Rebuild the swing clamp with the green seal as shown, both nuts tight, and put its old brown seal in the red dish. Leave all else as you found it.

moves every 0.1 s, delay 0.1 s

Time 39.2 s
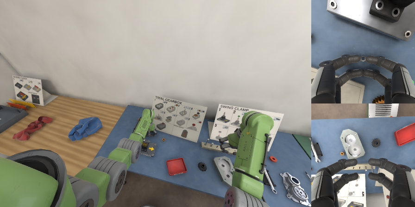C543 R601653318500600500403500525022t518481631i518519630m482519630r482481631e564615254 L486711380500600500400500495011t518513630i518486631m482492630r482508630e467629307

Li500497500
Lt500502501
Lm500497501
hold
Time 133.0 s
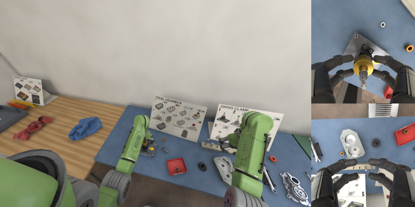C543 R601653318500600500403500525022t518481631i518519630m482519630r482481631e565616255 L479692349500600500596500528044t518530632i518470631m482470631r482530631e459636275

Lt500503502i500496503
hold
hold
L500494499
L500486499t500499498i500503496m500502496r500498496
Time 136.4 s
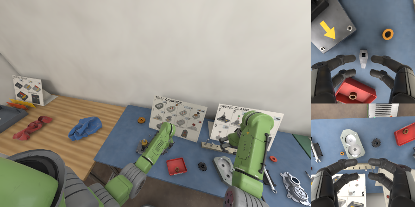C543 R601652318500600500403500525022t518481631i518519630m482519630r482481631e565614255 L516704345500600500575500566031t518524630i518476631m482476631r482524631e473638281

L500514500
L499511498
L499505499
hold
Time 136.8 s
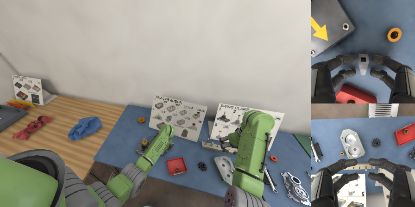C543 R601652318500600500403500525022t518481631i518519630m482519630r482481631e565614255 L517709345500600500575500566031t518524630i518476631m482476631r482524631e473640281

hold
hold
Lt500494500i500505500m500505500r500495500
hold
Lt500495500i500505500m500505500r500495500
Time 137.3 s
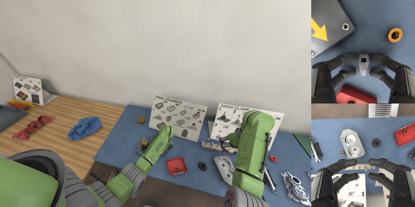C543 R601652318500600500403500525022t518481631i518519630m482519630r482481631e565614255 L516710345500600500575500566026t518520630i518478631m482478631r482522631e473640281

Li500505500m500505500r500495500
Lt500498500i500505500m500505500r500495500
Lt500503500i500501500m500505500r500495500
Li500499500m500505500r500495500
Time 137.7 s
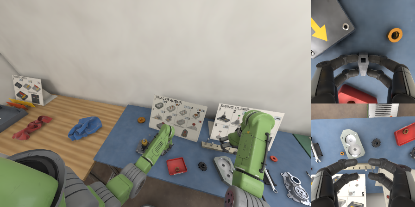C543 R601652318500600500403500525022t518481631i518519630m482519630r482481631e565614255 L516710345500600500575500566019t518518631i518483631m482484631r482516631e473640281

Lm500505500r500495500
Lm500505500r500500499
Lt500497499i500504498m500503498r500497498
Lt500494498i500508496m500505496r500494496
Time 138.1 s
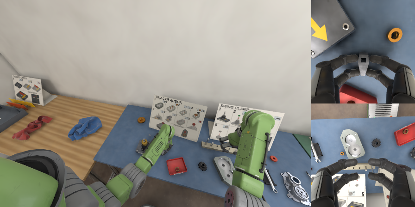C543 R601652318500600500403500525022t518481631i518519630m482519630r482481631e565614255 L516709345500600500575500566023t518521630i518482631m482488631r482514631e473640281

Lt500494498i500509496m500506495r500492496
Li500507497
Lt500498500i500504499m500504498r500495498
Lt500498499
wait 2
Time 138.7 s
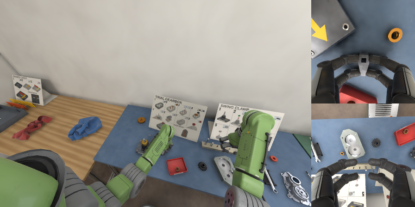C543 R601652318500600500403500525022t518481631i518519630m482519630r482481631e565614255 L516710345500600500575500566018t518518630i518484630m482488630r482513630e473640281

L499493499
L498484499500499500500
L494469500500497500500
L487457501500494500500
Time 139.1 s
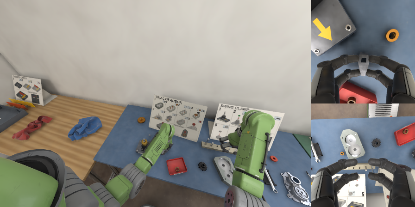C543 R601652318500600500403500525022t518481631i518519630m482519630r482481631e564614255 L516705345500600500574500567018t518518630i518484630m482488630r482513630e473640281

L473447502500487500500t500497498i500505497m500505497r500494497
L458443503499480501500t500496498i500506497m500506497r500493497
L446444504499474501500i500507497
L441451505499471501500
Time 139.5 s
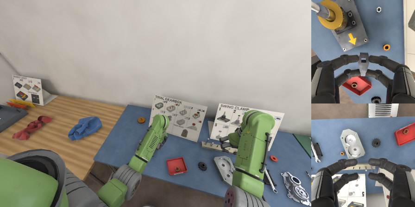C543 R601652318500600500403500525022t518481631i518519630m482519630r482481631e564614255 L504684346501600501559499581018t518518630i518484630m482488630r482513630e468637279

L447464504499474501500m500507497
L460479503499480501500
L476493502499488501500
L488502501499494501500
